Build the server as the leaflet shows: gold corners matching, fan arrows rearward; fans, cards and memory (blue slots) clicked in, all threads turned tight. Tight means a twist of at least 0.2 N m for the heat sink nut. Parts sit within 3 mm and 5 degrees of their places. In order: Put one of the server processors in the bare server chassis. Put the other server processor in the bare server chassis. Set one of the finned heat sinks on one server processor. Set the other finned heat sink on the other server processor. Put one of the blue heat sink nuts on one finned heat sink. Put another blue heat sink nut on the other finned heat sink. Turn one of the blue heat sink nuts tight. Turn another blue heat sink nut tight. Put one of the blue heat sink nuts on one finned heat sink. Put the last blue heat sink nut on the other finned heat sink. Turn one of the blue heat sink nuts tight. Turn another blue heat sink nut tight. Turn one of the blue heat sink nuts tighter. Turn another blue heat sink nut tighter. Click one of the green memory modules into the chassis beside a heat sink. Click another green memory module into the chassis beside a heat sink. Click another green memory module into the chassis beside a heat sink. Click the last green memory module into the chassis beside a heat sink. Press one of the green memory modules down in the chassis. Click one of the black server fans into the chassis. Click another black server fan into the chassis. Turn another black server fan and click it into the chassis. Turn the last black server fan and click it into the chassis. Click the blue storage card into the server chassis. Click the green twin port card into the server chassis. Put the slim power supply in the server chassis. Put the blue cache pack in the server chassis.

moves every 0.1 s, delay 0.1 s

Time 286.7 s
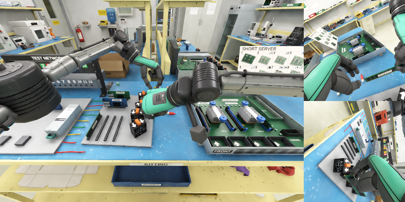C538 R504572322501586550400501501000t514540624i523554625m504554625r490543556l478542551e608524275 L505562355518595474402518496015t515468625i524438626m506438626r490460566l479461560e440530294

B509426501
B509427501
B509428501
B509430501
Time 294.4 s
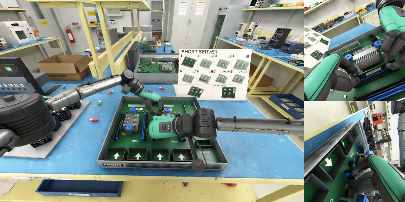C537 R507598321493584554400493497000t512540624i523553625m507554625r490543556l478542551e613539272 L508596346517595473402517497000t515460624i522446625m506446625r490457556l478459551e430547293

R500504501 L500506500
R500501501 L500503500
R500500501 L500502500
R500499501 L500500500
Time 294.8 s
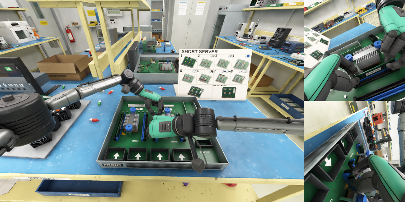C537 R507597321493584553400493497000t513540624i523554625m508554625r490543556l478542551e613539272 L508595345517595473401517497000t515460624i522446625m506446625r490457556l478459551e430546292

R500498500 L500499500
R500497500 L500499500
hold
Rt504523489m498487493
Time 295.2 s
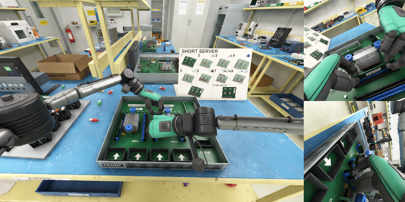C538 R507597320493585553400494497000t514541624i523554625m508554625r490543556l478542551e613538271 L508595345517595473401517497000t515460624i522446625m506446625r490457556l478459551e430546292

L500499500
hold
Rt502518493i498490496m496490495 Lt502482493i499510496m500508496
Rt500506498i499497499m498497499 Lt500494498i500503499m500503499
Rt499500500i500501500m500501500 Lt500501500i500499500m500499500
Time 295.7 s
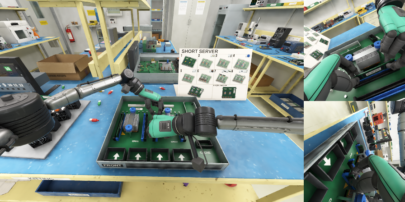C537 R507597320493585553400494497000t515540624i523554625m509554625r490543556l478542551e613538271 L508595345517595473401517497000t515460624i522446625m506446625r490457556l478459551e430546292

Rt500499500i500501500m502501500 Lt500501500i499499500
Rt500499500i500502500m501502499 Lt500501500i499498500m500498500
Rt500498500i500502500 Lt500502500i499498500m500498500
Rt500498500i500503500m500503500
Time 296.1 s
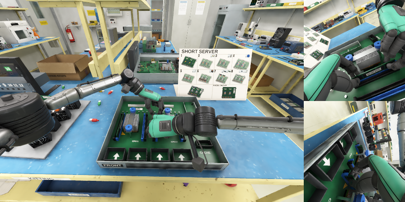C537 R507596320493585553400494497003t515538624i523556625m510556626r490543556l478542551e613538272 L508595345517595473401517497003t515462624i522444625m506444625r490457556l478459551e430546292

Ri500501500
Ri500501500m500502500r500498502l500499502 Lt500501500i501500500m500499500r500501504l500500502
Rt500499500m499501500r500499504l501498503 Lt500501500i502499500m500499500l500501503
Rm498500500r500497505l501498506 Lt500501500r500502507l501502506
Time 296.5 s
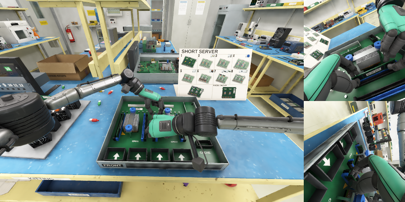C537 R507596320493585553400494497008t514536624i523558625m509559626r490543556l478542551e613538272 L508595345517595473401517497006t515464624i522442625m506443625r490457556l478459551e430546292

Rm498500500r500499506l500499504 Lm500499500l500501503
R500498500m498500500 L500498500r500500503
R500490500r500500504l500500502 L500488500r500500502l500500502e498492501
R501478500 L499476499501500500500r500500502e494486500
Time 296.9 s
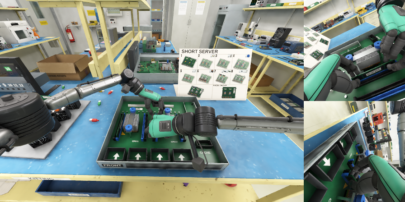C537 R507596320493585553400494497009t514535624i523558625m507559626r490540563l478540557e613538271 L508595345517595473401517497008t515465624i524441625m506441625r490459563l478460556e430546292

R506464500499502500500r500500502 L490463495503500500500e482480497
R514455500496505499500l500500501 L479457490506500501500t500501500r500500502l500500502e468477491
R532463500491511499500r500500501 L461468483510500502500r500501501e450481481
R549477501487516499500l500500501 L447484476513500503500e438487469
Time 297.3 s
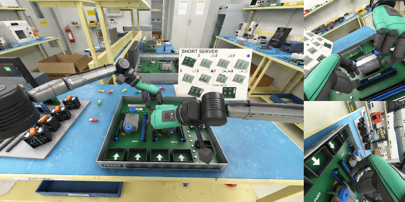C537 R510583321495586551400494500009t514535624i523558625m506559626r490540565l478540558e615531269 L503582343516596478401516498008t515465624i524441625m506441625r490459565l478460558e422539290

R559489502484520500500 L440494473514500503500e436492460
R562493503483521501500 L439496472515500503500l501501501e441495453
R564495503483521503500 L439497472515500503500e447498448
R564495503484521504500 L439496472515501503500e454499444
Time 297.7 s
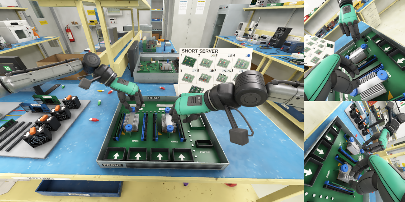C538 R533576321505594532404496527009t514535624i523558625m506559626r490540566l478540559e624530254 L481577334512599498401512500009t515466624i524441625m506441625r490460566l478461559e397534274

R564496502484521504500 L438498472515501504500e459502438
R562496503485520505500 L438497473516500504500e466502434
R552497503487517505500 L438498472515500503500
R540498502491513504500 L438498472515500503500
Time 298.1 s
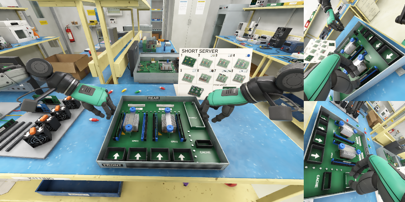C538 R559574321504599509416498554009t514535624i523558625m506559626r490540566l478540559e630533239 L455576323507597521400507503009t515465624i524441625m506441625r490460566l479461560e380534249

R522499501495507502500 L438499473515500503500
R508500500 L440499474515500503500
R501500500 L449499478512500503500
L462499484509500502500e504504461
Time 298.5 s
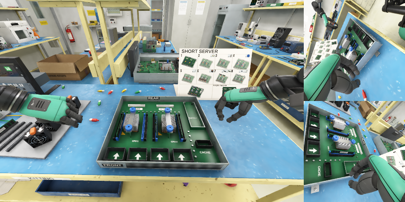C537 R569574322500600501423499563009t514535624i523558625m506559626r490540566l478540559e631534235 L430575312504591542400502503009t515465624i524441625m506441625r490460566l479461560e375536219

L479500492505501501500e503504480
L492500498e501503493
L498500500500500501500
hold
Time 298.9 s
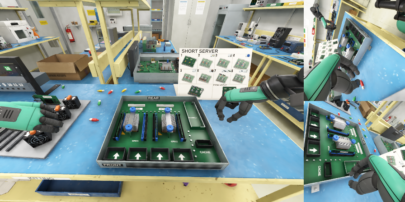C538 R569574321500600501423500563009t514535624i523558625m506559626r490540566l478540559e631534235 L420574308503586550400501504009t515466624i524441625m506441625r490460566l479461560e376537208

hold
hold
B500507499
B500520498
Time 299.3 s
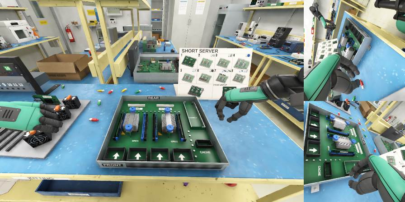C538 R569574321500600501423500563009t514535624i523558625m506559626r490540566l478540559e631534235 L420574308502586550400500504009t515466624i524441625m506441625r490460566l479461560e376537208

B500534497
B500544497
B500549497
B500548497
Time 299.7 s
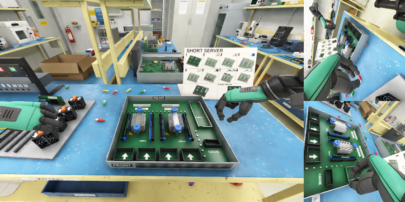C538 R569574321500600501423500563009t514535624i523558625m506559626r490540566l478540559e630534235 L420574308501587550400500504009t515466624i524441625m506441625r490460566l479461560e375537208

B500541497
B499529498
B499515499
hold
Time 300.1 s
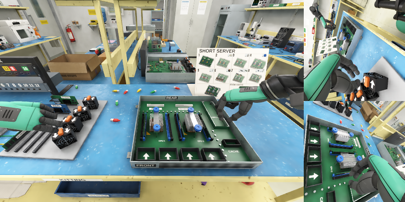C538 R570573321501600501423500563009t514535624i523558625m506559626r490540566l478540559e632534235 L420575308502587550400500504009t515466624i524441625m506441625r490460566l479461560e377537207

hold
hold
hold
hold
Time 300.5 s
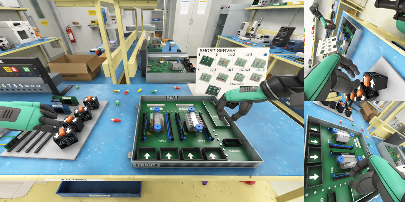C538 R569574321500600501423500563009t514535624i523558625m506559626r490540566l478540559e630534235 L420574308502587550400500504009t515466624i524441625m506441625r490460566l479461560e375537208

hold
hold
hold
hold
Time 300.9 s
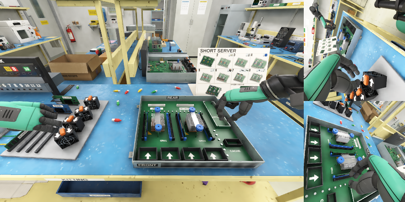C538 R569574321500600501423500563009t514535624i523558625m506559626r490540566l478540559e631534235 L420574308502587550400500504009t515466624i524441625m506441625r490460566l479461560e376537208

hold
L486501500t500502500i500497500m500497500
L471501500
L456502499
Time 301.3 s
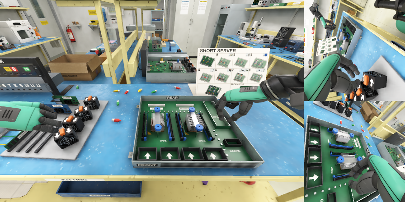C538 R569574321500600501423500563009t514535624i523558625m506559626r490540566l478540559e631534235 L418574308502587550400500504010t515466624i524441625m506441625r490460566l479461560e376537207

L448503499
L443503499
L443503500
L443503500
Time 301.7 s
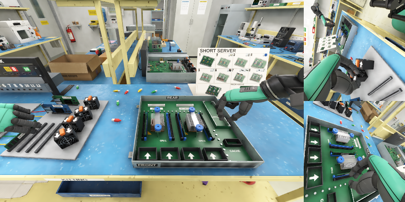C538 R569574321500600501423500563009t514535624i523558625m506559626r490540566l478540559e631534235 L398575308503586550400501504014t514467624i524439625m506438625r490460566l479461560e376537206

L444505500
L447511500
L454519499499500501500
L470525499
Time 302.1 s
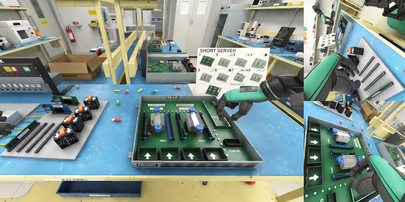C538 R569574321500600501423500563009t514535624i523558625m506559626r490540566l478540559e631534235 L375578308503586551400501504014t514467624i524439625m506438625r490460566l479461560e376537210

L486525500
L497517500
L500506499500499501500
hold
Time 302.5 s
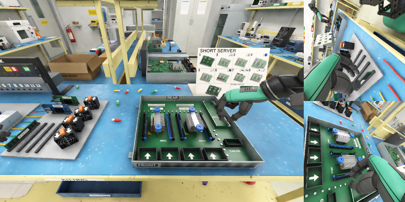C538 R569574321500600501423500563009t514535624i523558625m506559626r490540566l478540559e631534235 L367587308503587550400501504014t514467624i524439625m506438625r490460566l479461560e375537214

hold
L502506499
L503513499500501500500
L503517498
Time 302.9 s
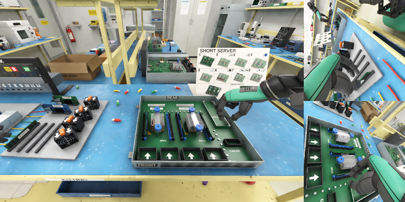C538 R569574321500600501423500563009t514535624i523558625m506559626r490540566l478540559e631534235 L367588307502587550400500504014t514467624i524439625m506438625r490460566l479461560e375537213

L502517498500501500500
L501515499
L501512500
hold
